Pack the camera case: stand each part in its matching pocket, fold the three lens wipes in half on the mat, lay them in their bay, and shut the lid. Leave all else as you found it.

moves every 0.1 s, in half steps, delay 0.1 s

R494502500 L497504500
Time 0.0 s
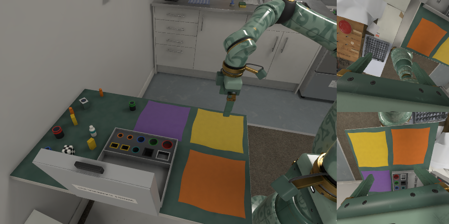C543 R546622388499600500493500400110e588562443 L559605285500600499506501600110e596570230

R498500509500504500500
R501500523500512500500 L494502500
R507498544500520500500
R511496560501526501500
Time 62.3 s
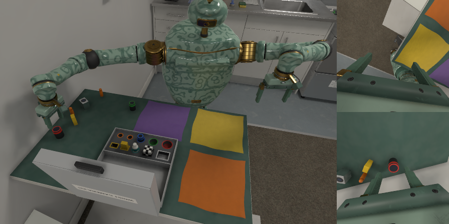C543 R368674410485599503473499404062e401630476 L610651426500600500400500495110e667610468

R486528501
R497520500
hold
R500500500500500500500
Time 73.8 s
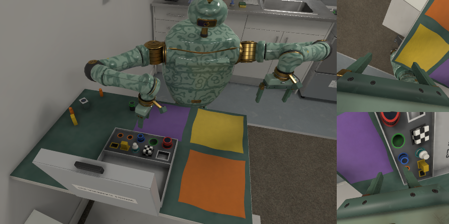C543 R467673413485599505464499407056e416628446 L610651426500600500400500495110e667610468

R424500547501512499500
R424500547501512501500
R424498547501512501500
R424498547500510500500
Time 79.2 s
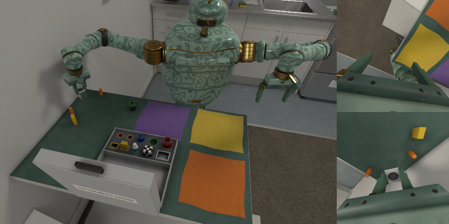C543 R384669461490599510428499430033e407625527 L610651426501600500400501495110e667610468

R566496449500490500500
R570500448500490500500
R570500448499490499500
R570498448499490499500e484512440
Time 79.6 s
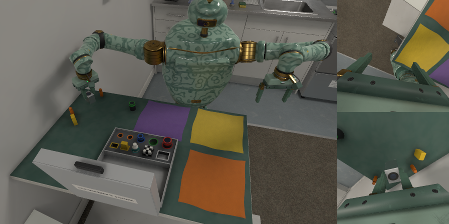C543 R399669450488599509434499425033e403625518 L610651426501600500400501495110e667610468

R570498448499490499500
R570500448500488500500
R570500448500488500500
R569500449499490499500
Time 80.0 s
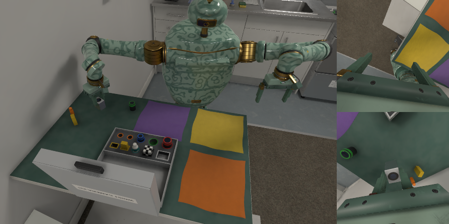C543 R416669437488599508441499419033e400626500 L610651426501600500400501495110e667610468

R569498449500490497500
R569498449501490499500
R570500448500490500500
R569500446497490500500
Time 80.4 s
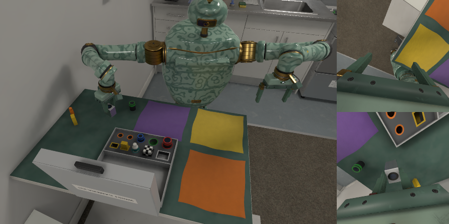C543 R430669427488599508447500415033e400628486 L610651426501600500400501495110e667610468

R570498448499490499500
R570498448499488499500
R570500448500488500500e529498419
R570500448500490500500
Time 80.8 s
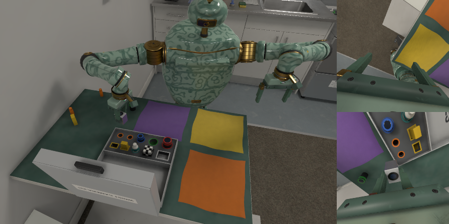C543 R445669416487599506454500411033e404630467 L610651426501600500400501495110e667610468

R570498448499490499500
R570498448499490499500e542492428
R570498448499488499500e548482430
R568498448499488499500e553484434
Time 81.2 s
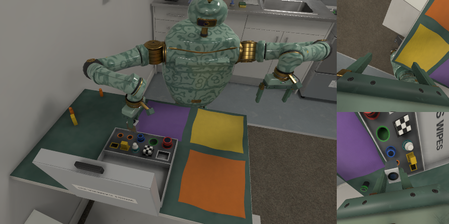C543 R463669402487599506462500408033e416627446 L610651426501600500400501495110e667610468

R568498448499490499500e554490439
R569500449499490499500
R570500448497490500500
R569498446497490500500
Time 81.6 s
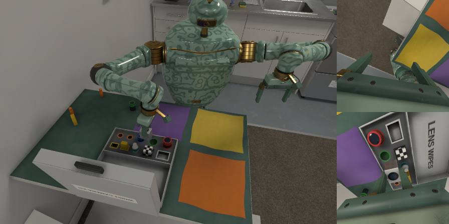C543 R476669392487599505468500405033e425626436 L610651426501600500400501495110e667610468

R568500448499490499500
R564506452499490499500
R547528465499492499500
R527548479
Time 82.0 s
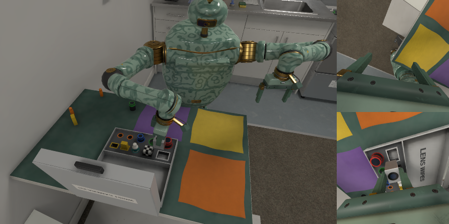C543 R490670382486599503475500403033e440625425 L610651426501600500400501495110e667610468

R511552491499498499500
R501544499
R499524501
R499506501500500500500
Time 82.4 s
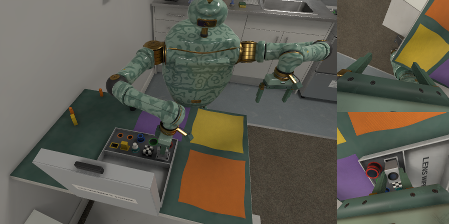C543 R493681380487599503476500403033e444631423 L610651426501600500400501495110e667610468

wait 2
R499500501
R499502501
R499504501
R499504501
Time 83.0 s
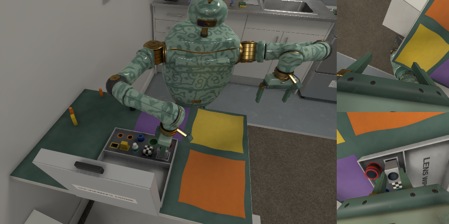C543 R493681380487599503476500403033e443632423 L610651426500600500400500495110e667610468

R499504501
R500506503
R501508501
R500508500
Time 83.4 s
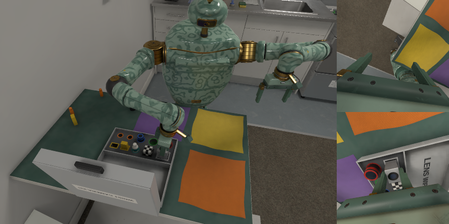C543 R493683380487599503476500403033e443632423 L610651426500600500400500495110e667610468

R499508501
R499508501
R501508501
R501508501
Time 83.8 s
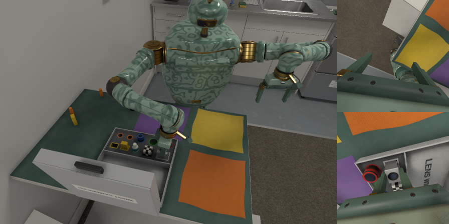C543 R493685380487599503477500403033e443634424 L610651426500600500400500495110e667610468

R499506501
R499506501
R499508501e503516500
R501508501e501514501
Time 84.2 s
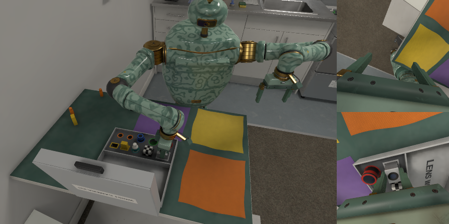C543 R493687380487599503476500403033e443635424 L610651426500600500400500495110e667610468

R501506501
R500498500
hold
hold
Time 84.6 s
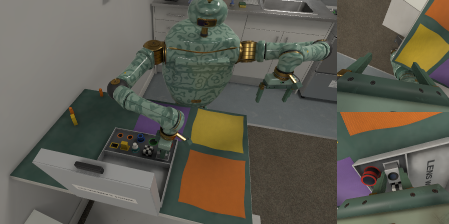C543 R493688380486599503476499403033e444636424 L610651426501600500400501495110e667610468

hold
hold
hold
R500498503500500500510
R500498503500500500507
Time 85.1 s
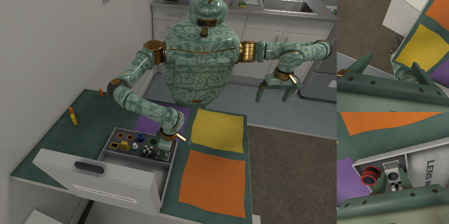C543 R493688380487599503476500403036e444636424 L610651426500600500400500495110e667610468

hold
R500500500
hold
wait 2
R499480501
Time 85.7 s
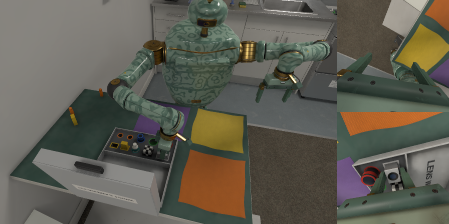C543 R493688380487599503476500403040e444636424 L610651426500600500400500495110e667610468

R499458501
R495440503
R490436505
R493456505
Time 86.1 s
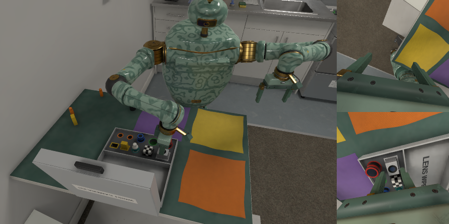C543 R492678380487599503476500403040e443631424 L610651426500600500400500495110e667610468

hold
hold
hold
R468494515500508500500
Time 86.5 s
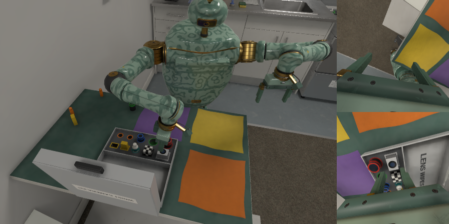C543 R491675380487599503476500403040e442628424 L610651426500600500400500495110e667610468

R437492529500514500500
R422494537500516500500
R420498539500516500500
R422498537500516500500e438508549
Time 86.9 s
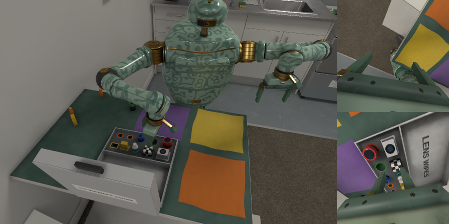C543 R478674386487599504467499406040e432628430 L610651426500600500400500495110e667610468

R420498536501518501500
R419498538501518501500
R419498538500516500500
R419500538500516500500
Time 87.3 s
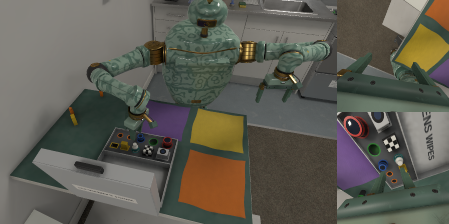C543 R461673394488599505455499411040e419629442 L610651426500600500400500495110e667610468

R420500539501516501500
R420500539501516501500
R420498536501516501500
R420498536501516501500
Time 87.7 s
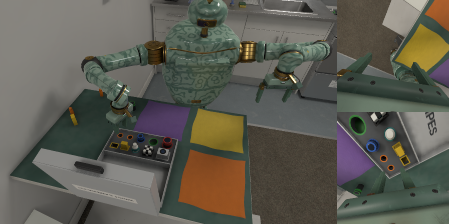C543 R441674403489599507443499418040e407628459 L610651426500600500400500495110e667610468

R420498536500516500500
R419500538500516500500
R420500539501516501500
R422498537501516501500
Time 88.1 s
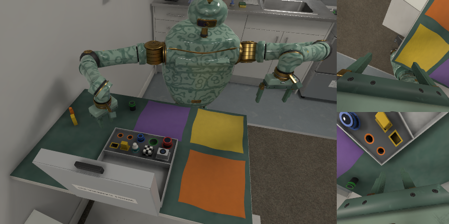C543 R425674410490599508435500424040e403629470 L610651426500600500400500495110e667610468

R421498535500516500500
R420498536500516500500
R419500538501516501500
R419500538501516501500
